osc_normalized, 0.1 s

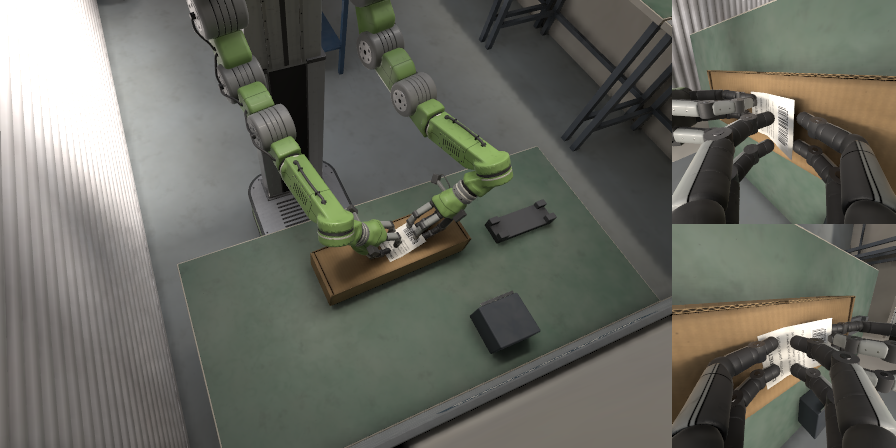R 625 48 956, -1 64 -77, -3 77 64, 12, tips 18 -13 146, 18 15 147, -18 15 147, -18 -12 146. L 627 136 971, 2 -62 -79, -3 79 -62, 24, tips 19 22 147, 18 -19 147, -18 -19 146, -18 18 147. Base. Camera 1005 -303 1936, -43 22 -88, 38 93 4

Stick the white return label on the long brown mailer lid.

[0.000, 0.003, 0.000, 0.000, 0.000, 0.000, 0.65, 0.006, -0.006, 0.002, 0.000, 0.000, 0.000, 0.000, 0.000, 0.000, 0.000, -0.003, 0.006, 0.000, 0.000, 0.000, 0.000, 0.000, 0.000, 0.60, 0.000, 0.000, 0.000, 0.000, 0.000, 0.000, 0.000, 0.000, 0.000, 0.000, 0.000, 0.000, 0.000, 0.000, 0.000]
